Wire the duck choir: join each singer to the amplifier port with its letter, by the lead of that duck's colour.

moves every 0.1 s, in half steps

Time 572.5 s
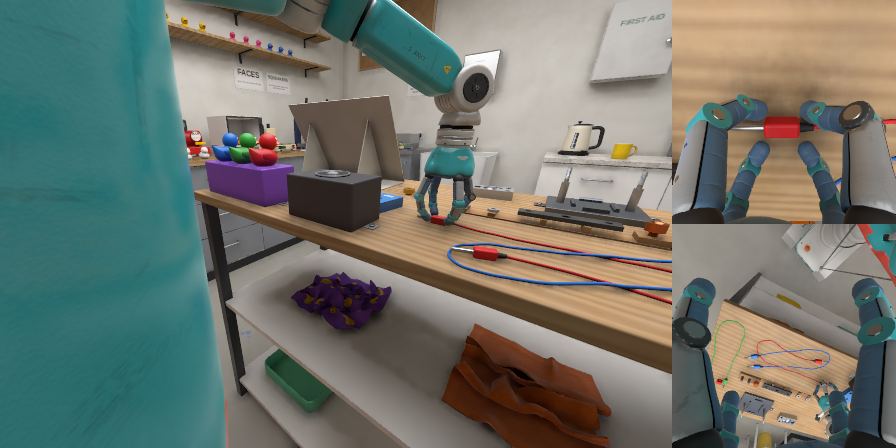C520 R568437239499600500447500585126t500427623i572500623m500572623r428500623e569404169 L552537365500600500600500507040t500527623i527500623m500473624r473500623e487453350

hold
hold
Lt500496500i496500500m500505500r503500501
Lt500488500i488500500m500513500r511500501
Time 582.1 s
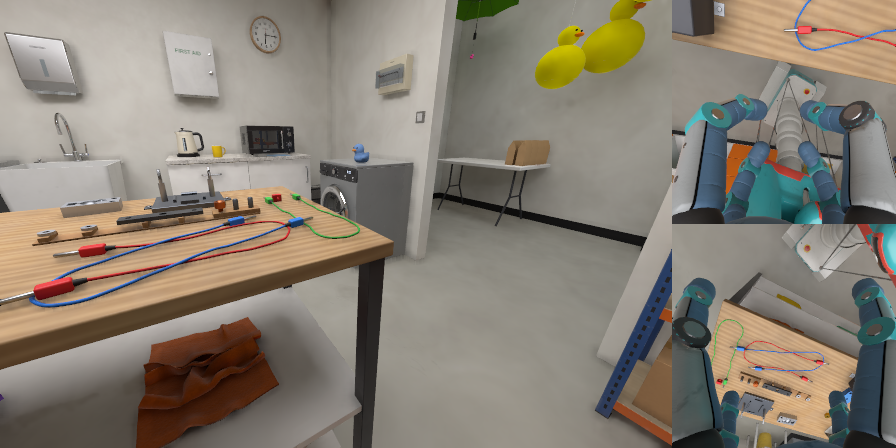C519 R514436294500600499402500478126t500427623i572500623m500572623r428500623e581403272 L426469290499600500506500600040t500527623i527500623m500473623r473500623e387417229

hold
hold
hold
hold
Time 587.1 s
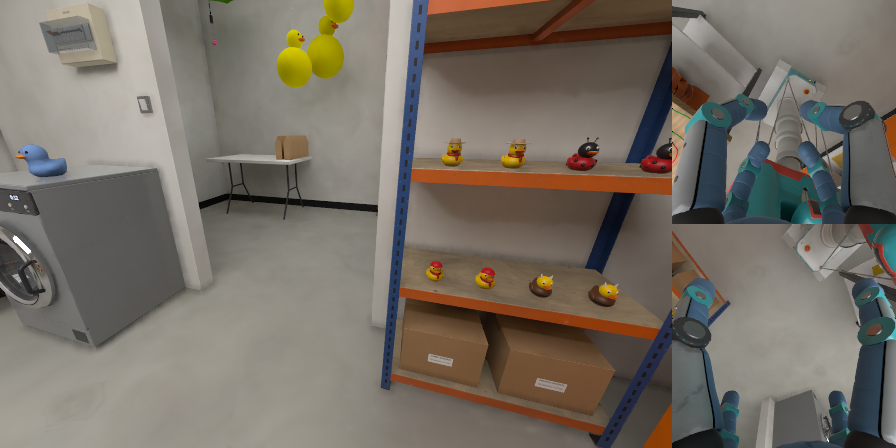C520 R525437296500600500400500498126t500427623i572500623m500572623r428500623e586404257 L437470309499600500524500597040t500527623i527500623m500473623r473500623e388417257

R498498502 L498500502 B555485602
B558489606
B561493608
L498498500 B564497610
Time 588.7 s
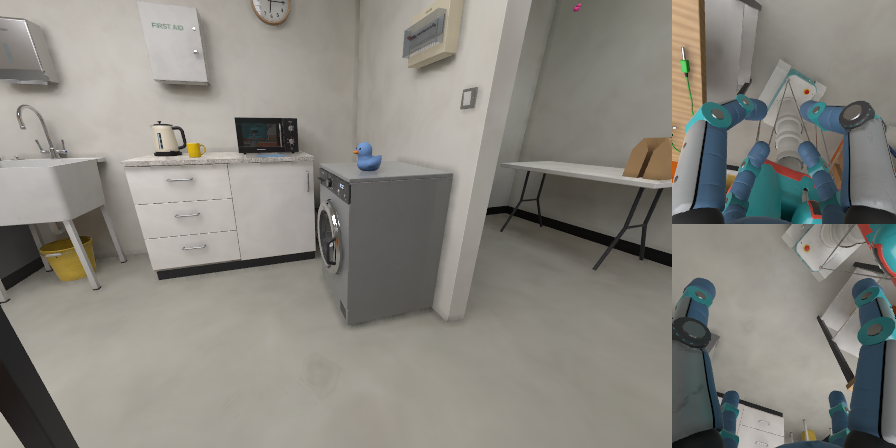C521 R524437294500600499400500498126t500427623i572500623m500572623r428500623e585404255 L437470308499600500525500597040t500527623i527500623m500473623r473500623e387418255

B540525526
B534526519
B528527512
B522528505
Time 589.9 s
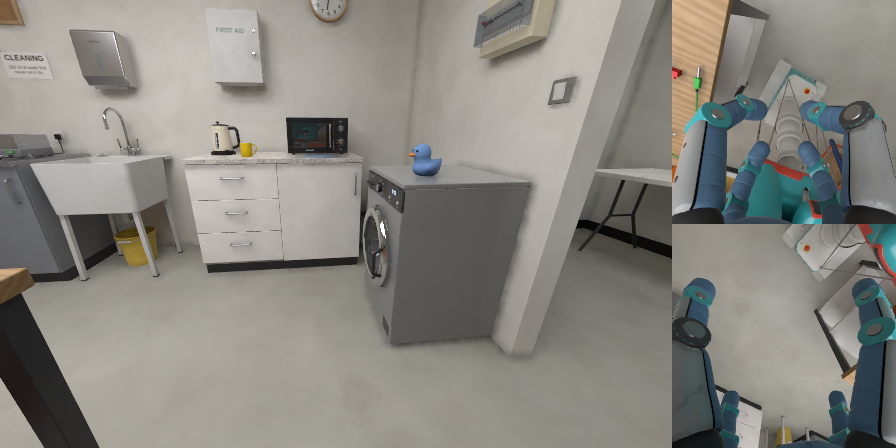C520 R525437293500600499400500499126t500427623i572500623m500572623r428500623e586404256 L438470308500600499527501596040t500527623i527500623m500473623r473500623e388417255

B515530491
B519530492
B522530493
B526531495
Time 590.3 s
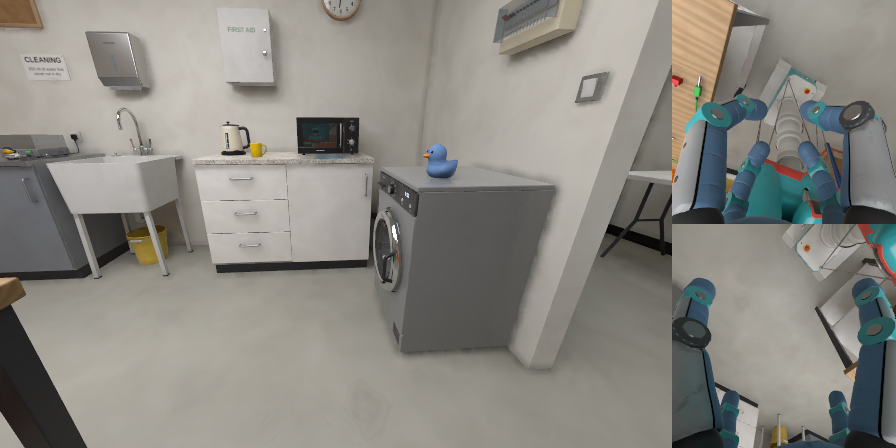C520 R526440297500600499400500499126t500427623i572500623m500572623r428500623e587406260 L439472312499600499526501596040t500527623i527500623m500473623r473500623e389420259

B529531497
B533531499
B536531501
B540531503
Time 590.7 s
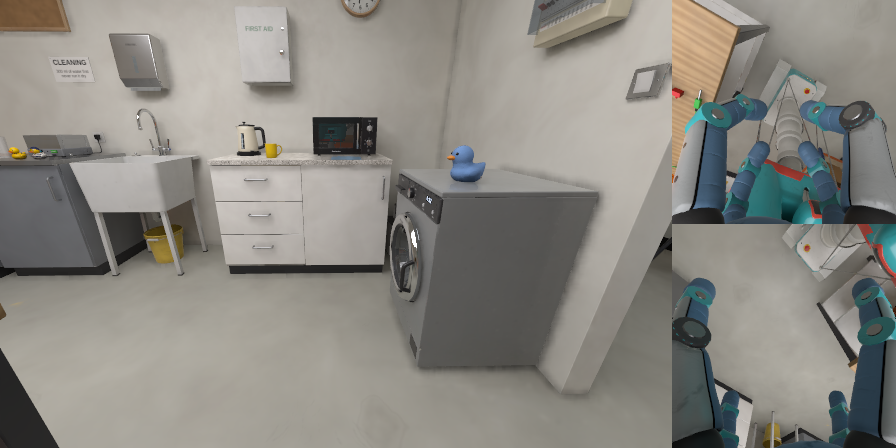C520 R523434295500600499400500498126t500427623i572500623m500572623r428500623e584401257 L436467309499600500526501597040t500527623i527500623m500473623r473500623e386414255

B543531504
B546532505
B549532507
B553532509
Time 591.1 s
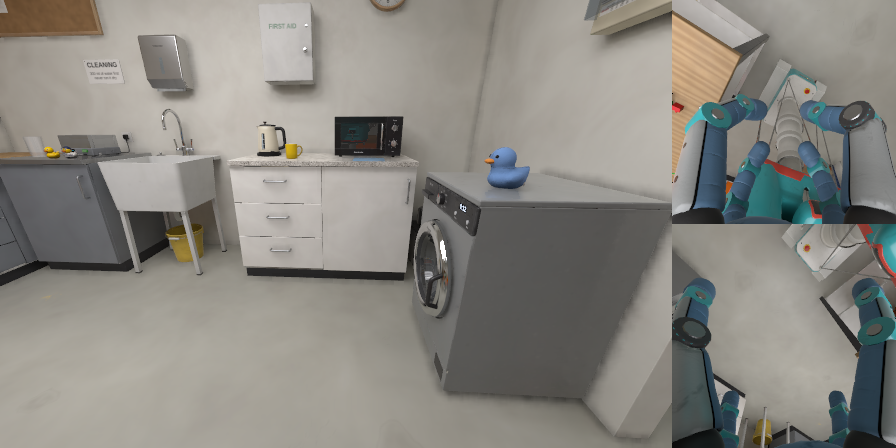C520 R525436296500600499400500498126t500427623i572500623m500572623r428500623e586403258 L438469309499600500525501597040t500527623i527500623m500473623r473500623e388417256

B555532510
B558532512
R498498500 B561532513
B564532513
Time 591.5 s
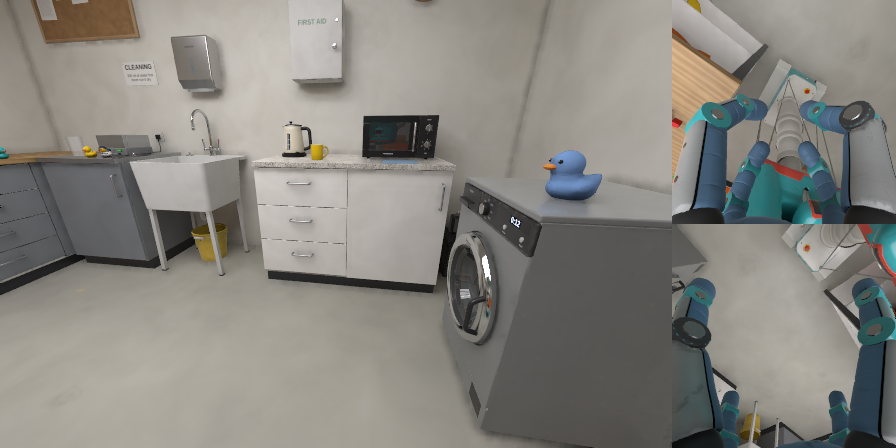C520 R524438297500600499400500500126t500427623i572500623m500572623r428500623e585405257 L437471312499600500527501596040t500527623i527500623m500473623r473500623e387419259

B567532514
B569533517
B572533518
L498498500 B574533517
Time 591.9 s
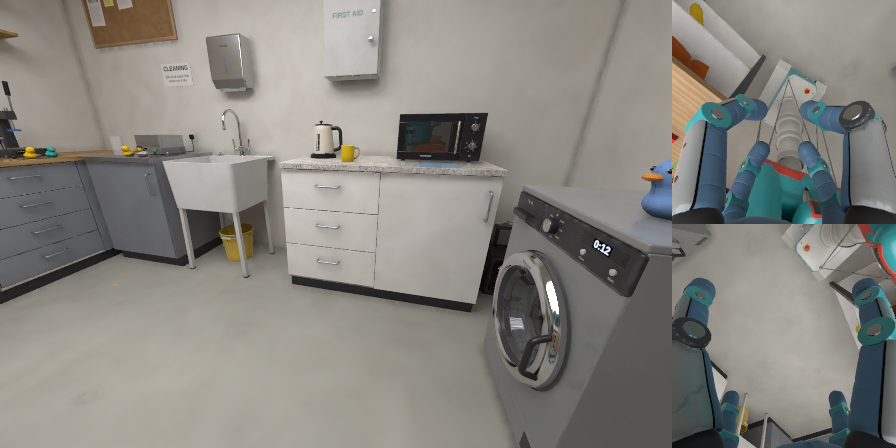C520 R521439296500600499400500498126t500427623i572500623m500572623r428500623e582406257 L433472310499600500525500597040t500527623i527500623m500473623r473500623e384419256

B576533518
B578533520
B580533520
B581533520
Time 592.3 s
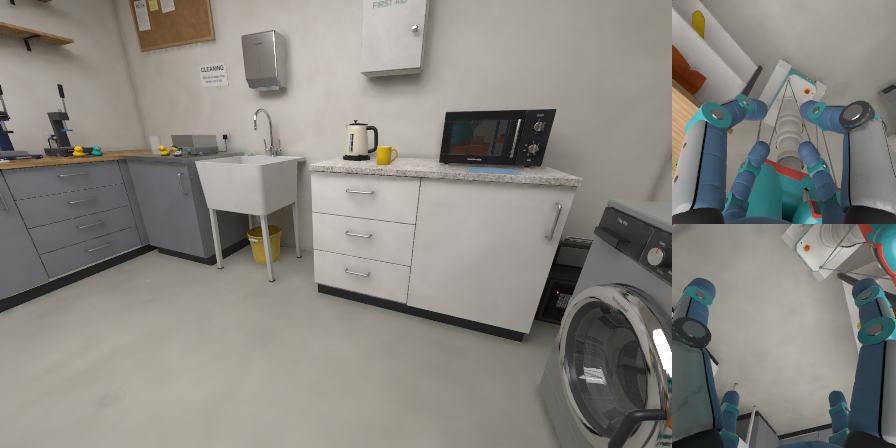C521 R523437297500600499400500499126t500427623i572500623m500572623r428500623e584404257 L436470312499600500526501597040t500527623i527500623m500473623r473500623e386418257

B582533521
B583533522
B583533521
B583533521
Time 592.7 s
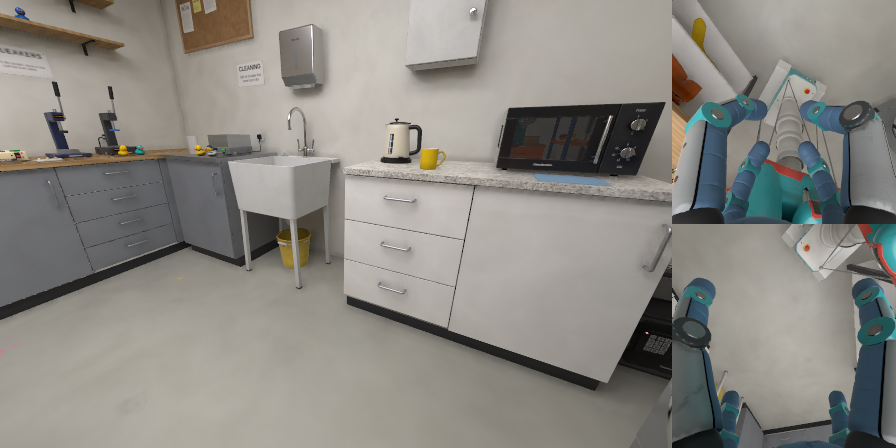C520 R524438297500600499400500498126t500427623i572500623m500572623r428500623e585405257 L436471311499600500525501597040t500527623i527500623m500473623r473500623e387419256

B583533522
B583533522
B583533521
B582533521
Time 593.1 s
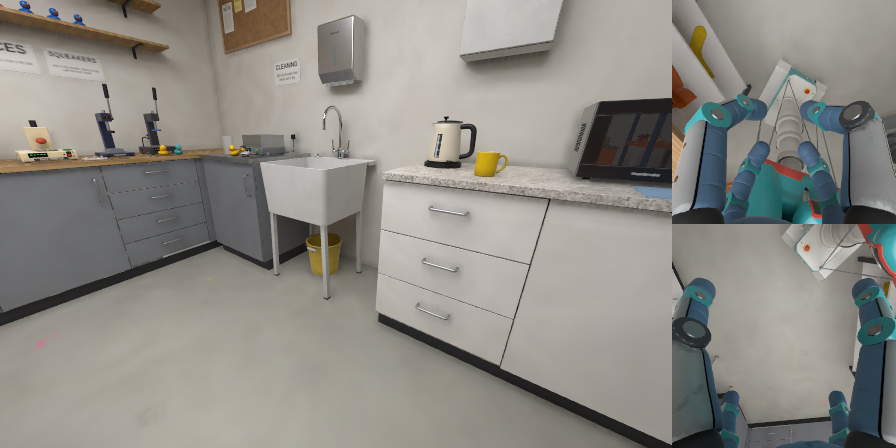C520 R527439301500600499400500499126t500427623i572500623m500572623r428500623e588405260 L440471316499600500526501596040t500527623i527500623m500473623r473500623e390419261

B581533521
B580533520
B579533520
B578533520
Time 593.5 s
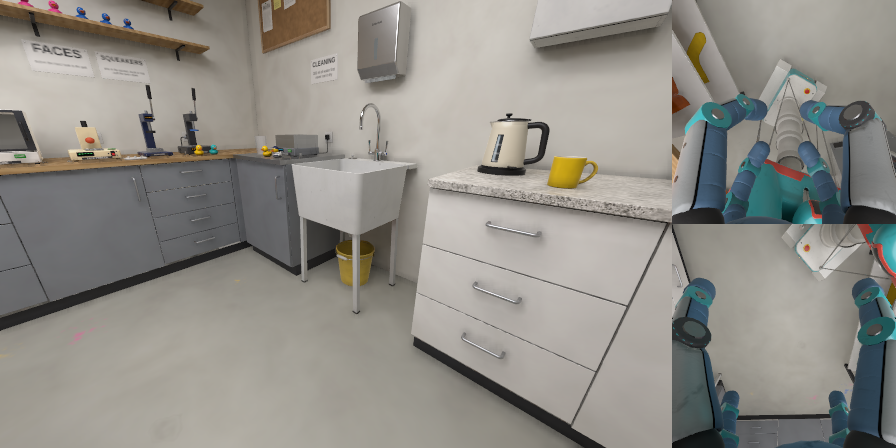C520 R526437298500600499400500497126t500427623i572500623m500572623r428500623e588404258 L439470311499600499525501597040t500527623i527500623m500473623r473500623e390418256

B576534519
B575534518
B574534517
B572534516
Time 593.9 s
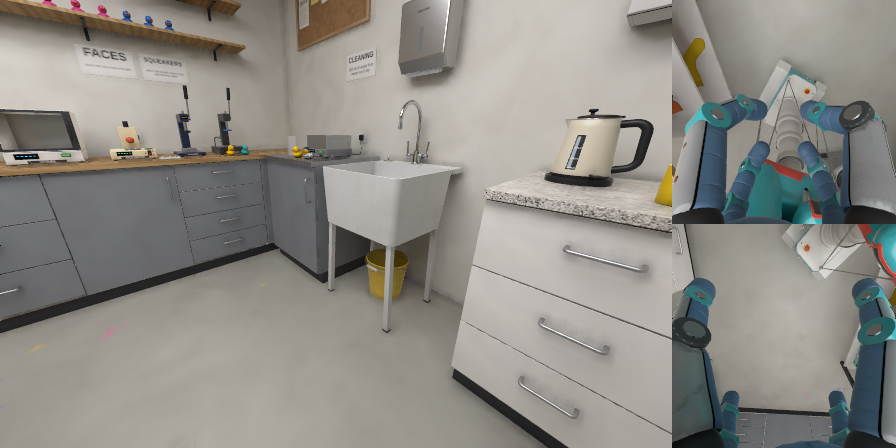C520 R526438297500600499400500498126t500427623i572500623m500572623r428500623e588405257 L439471311499600499525501597040t500527623i527500623m500473623r473500623e390419256

B569534515
B567534514
B565534513
B562535511
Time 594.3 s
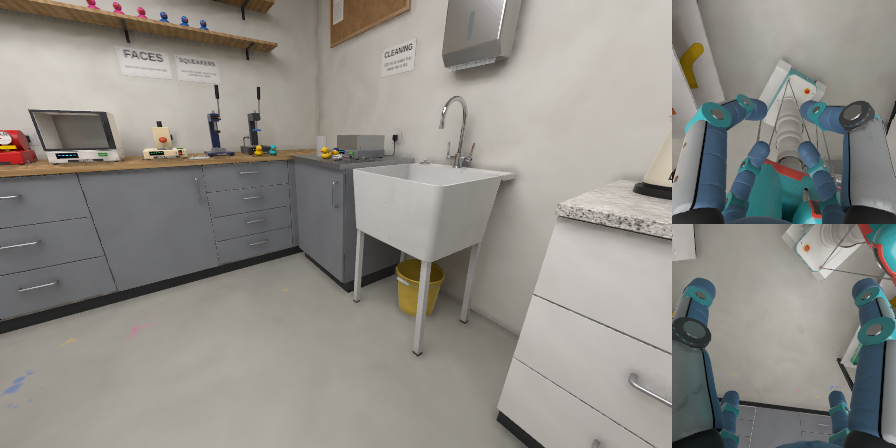C520 R523438295500600499400500498126t500427623i572500623m500572623r428500623e584405255 L436471309499600499526501597040t500527623i527500623m500473623r473500623e386419254

B559535510
B557535509
L500496496 B554535508
B552536506
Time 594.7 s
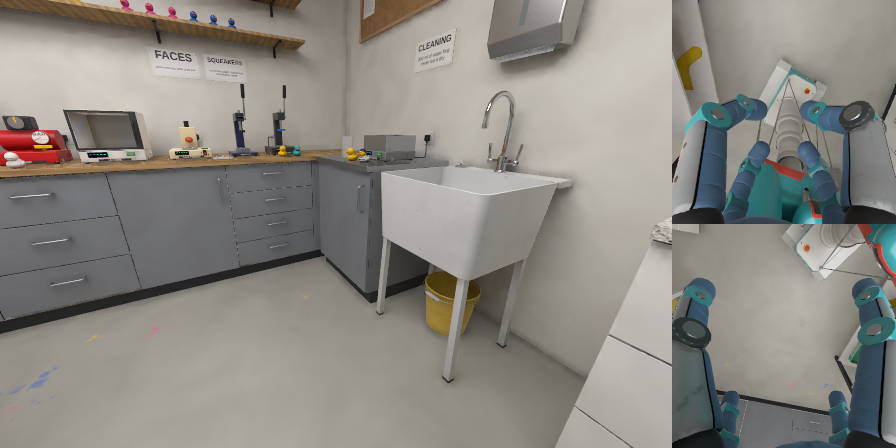C520 R525437295500600499400500499126t500427623i572500623m500572623r428500623e586404256 L438470310499600499526501597040t500527623i527500623m500473623r473500623e388417256

B548536505
B545536503
B542536501
B539537499
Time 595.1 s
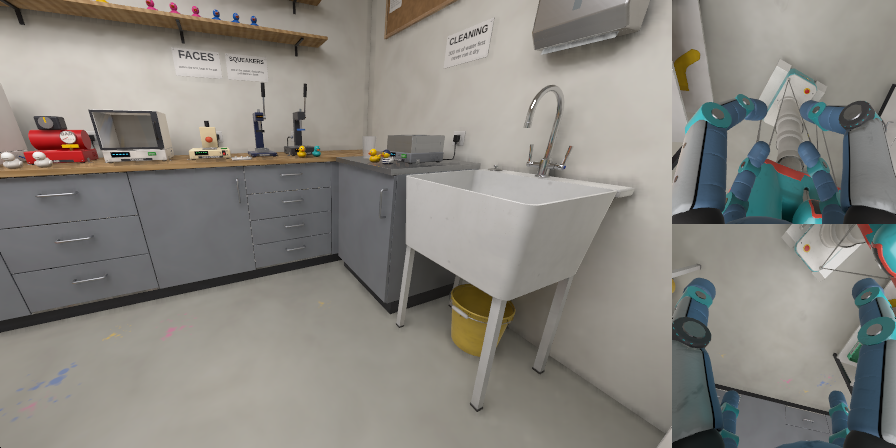C520 R528437296500600499400500498126t500427623i572500623m500572623r428500623e589404258 L441470310499600499526501597040t500527623i527500623m500473623r473500623e391417257

B535537498
B532537497
B529538495
B525538493
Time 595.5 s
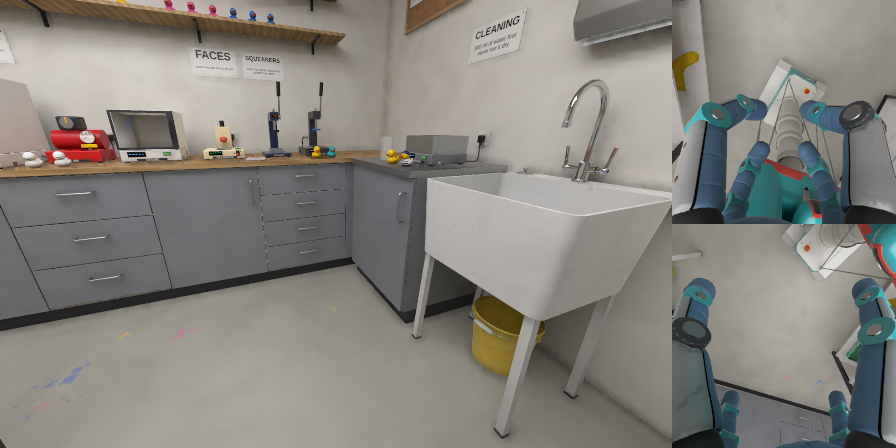C520 R525439294500600499400500499126t500427623i572500623m500572623r428500623e585405256 L437472309499600499527501596040t500527623i527500623m500473623r473500623e387419256

B521538491
B517539489
B513539487
B510539485
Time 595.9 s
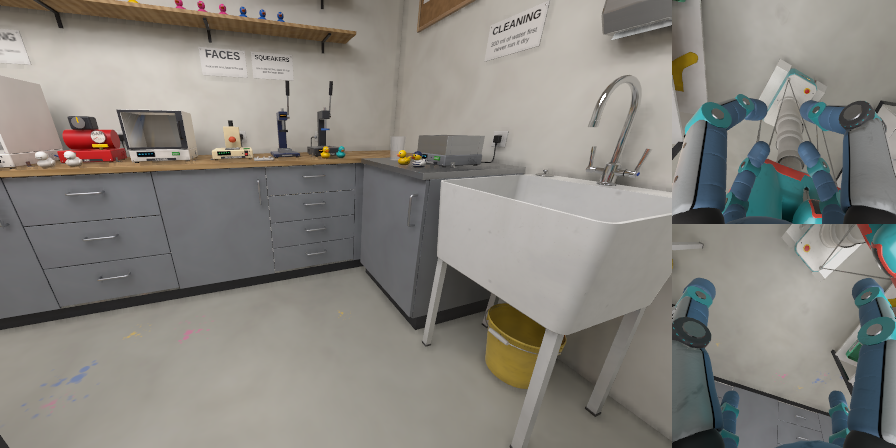C520 R526439294500600499400500499126t500427623i572500623m500572623r428500623e586406258 L438472309499600499527501596040t500527623i527500623m500473623r473500623e388419257

B506539483
B502540481
B501540483
B507539498
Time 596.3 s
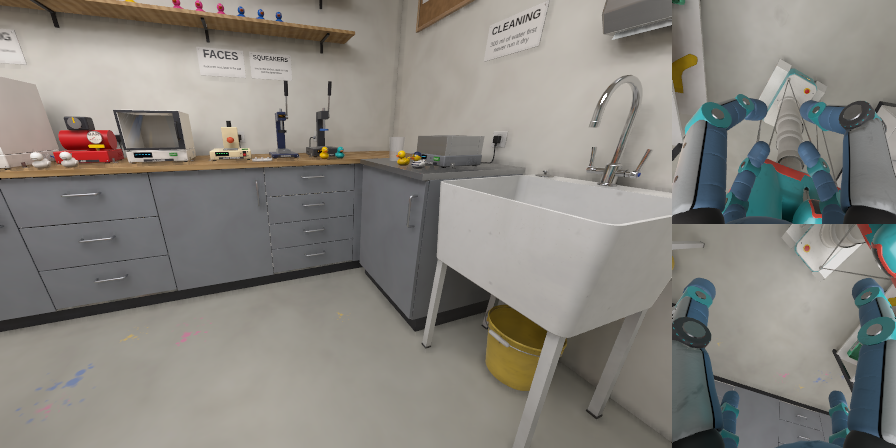C520 R525438291500600499400500498126t500427623i572500623m500572623r428500623e587405256 L438471305499600500525501597040t500527623i527500623m500473623r473500623e388418253

B519539516
B532539528
B540538536
B544538541
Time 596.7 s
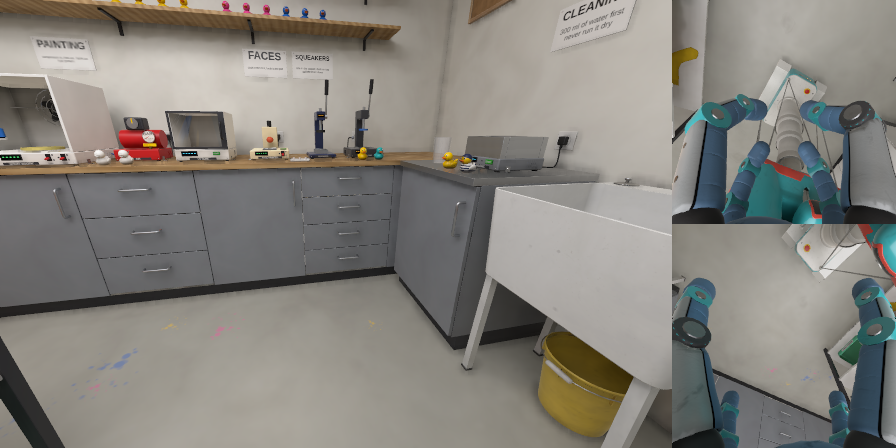C520 R523439296500600499400500497126t500427623i572500623m500572623r428500623e585406257 L436472309499600499524501597040t500527623i527500623m500473623r473500623e387419256

L500496496 B542539537
B535540527
B523541511
L503496494502500500500 B509543492
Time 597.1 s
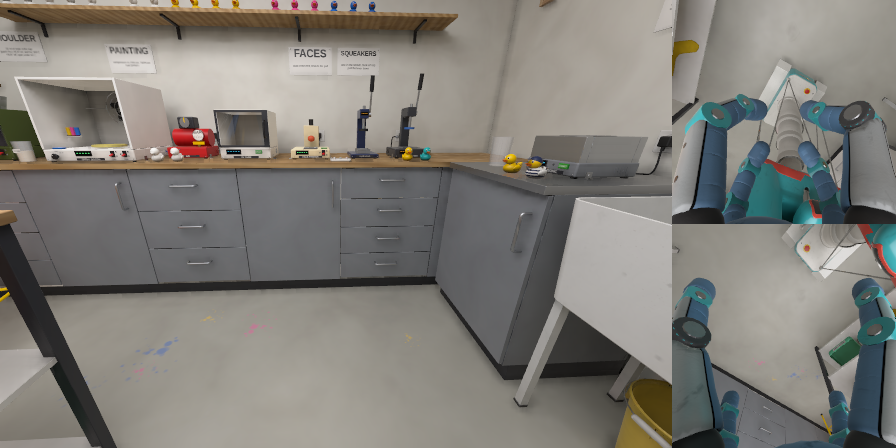C520 R523434293500600499400500499126t500427623i572500623m500572623r428500623e584400256 L435467308500600499526501597040t500527623i527500623m500473623r473500623e385414254

L504494490
hold
hold
hold
